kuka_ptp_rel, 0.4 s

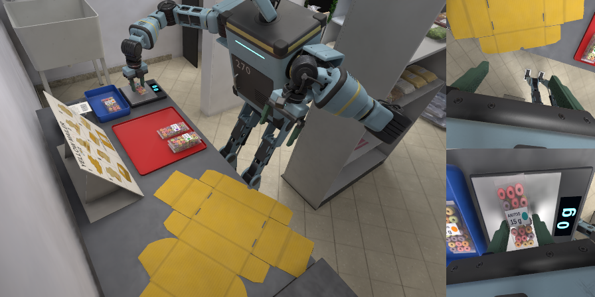R joints 94 70 -90 100 83 -78 115, 447 -429 911, 0 0 -100, -100 -10 0, 42. L joints 116 81 -68 132 103 -104 53, 337 356 1156, 21 -1 -98, -1 -100 1, 110. Torso joints 475. Base. Camera 916 718 1734, -48 -50 -72, -77 63 9

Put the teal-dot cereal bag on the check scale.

R: PTP_REL {A1 0.81, A2 -0.28, A3 -2.13, A4 -0.34, A5 0.04, A6 1.38, A7 0.04}
R: GRIP(71.9)
L: PTP_REL {A1 -0.05, A2 -0.07, A3 -0.04, A4 -0.07, A5 -0.06, A6 0.01, A7 -0.01}
